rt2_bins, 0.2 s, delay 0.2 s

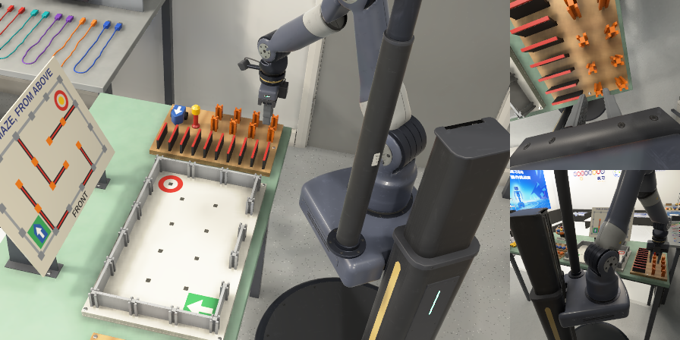R 409 166 90, 0 0 -100, 85 -53 0, 31. Base. Camera -840 743 1168, 67 -30 -68, -35 -94 7

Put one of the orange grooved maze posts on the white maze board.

0 127 122 117 129 127 126 183 128 128 128
